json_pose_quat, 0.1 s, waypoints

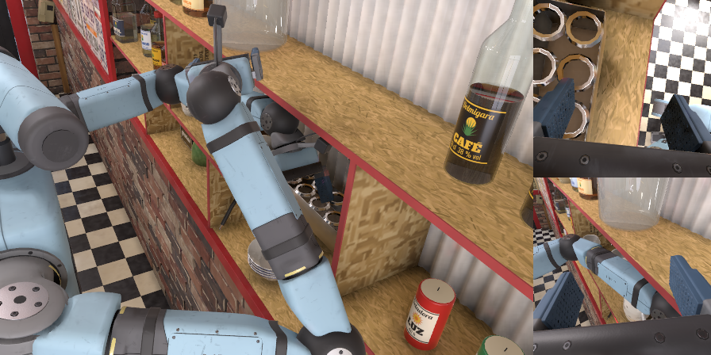R 445 -64 601, 51 86 -7, 84 -48 24, 94. L 563 -180 345, 1 -66 -76, -100 -1 0, 94. Camera 120 -773 878, 43 72 -55, 88 -48 6
{"right": {"position": [0.445, -0.064, 0.601], "rotation": [0.261, -0.587, -0.436, -0.630], "gripper": 0.094}, "left": {"position": [0.563, -0.180, 0.345], "rotation": [0.245, 0.665, -0.660, 0.250], "gripper": 0.094}}

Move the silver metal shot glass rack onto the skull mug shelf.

{"left": {"position": [0.511, -0.175, 0.345], "rotation": [0.245, 0.665, -0.661, 0.248]}}
